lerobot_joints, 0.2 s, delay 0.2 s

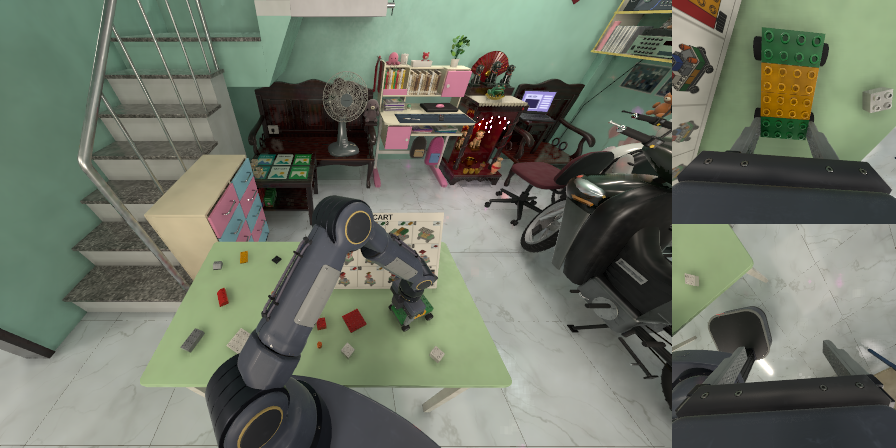R joints 10 -17 -26 114 -25 70 -24, 221 -441 1015, 0 1 -100, -10 -99 -1, 110. L joints -23 62 5 89 -34 43 10, 464 -23 771, 0 0 -100, -69 -72 0, 63. Torso joints 484. Base. Camera 48 32 1504, 67 30 -68, 40 -91 0
{"right_j1.pos": 9.8, "right_j2.pos": -17.0, "right_j3.pos": -26.4, "right_j4.pos": 114.4, "right_j5.pos": -24.7, "right_j6.pos": 70.2, "right_j7.pos": -23.7, "right_grip.pos": 100, "left_j1.pos": -22.5, "left_j2.pos": 62.1, "left_j3.pos": 5.2, "left_j4.pos": 89.3, "left_j5.pos": -34.5, "left_j6.pos": 43.2, "left_j7.pos": 10.0, "left_grip.pos": 57, "t1.pos": 484.0, "forward.pos": 0.0, "left.pos": 0.0, "turn_left.pos": 0.0}

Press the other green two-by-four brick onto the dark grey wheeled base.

{"right_j1.pos": 9.8, "right_j2.pos": -17.0, "right_j3.pos": -26.4, "right_j4.pos": 114.4, "right_j5.pos": -24.7, "right_j6.pos": 70.2, "right_j7.pos": -23.7, "right_grip.pos": 100, "left_j1.pos": -22.6, "left_j2.pos": 62.2, "left_j3.pos": 5.1, "left_j4.pos": 89.3, "left_j5.pos": -34.5, "left_j6.pos": 43.1, "left_j7.pos": 10.0, "left_grip.pos": 71, "t1.pos": 483.9, "forward.pos": 0.2, "left.pos": -0.1, "turn_left.pos": 0.0}
